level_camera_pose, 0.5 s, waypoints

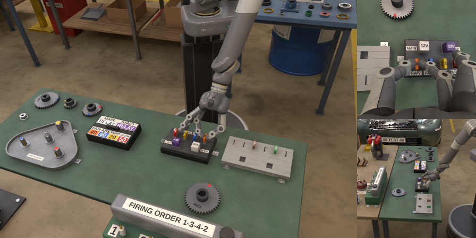R 49 843 809, -30 82 -49, -90 -8 42, 1, tips 0 -13 174, 30 95 176, 0 12 177, -30 96 176. Base. Camera 914, -5 68 73, 100 7 0
R512711452470582451410492542001t500500500i500500500m500500500r500500500 B500500500

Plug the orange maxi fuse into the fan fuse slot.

R512715452464582455412486545000t500534478m500448460
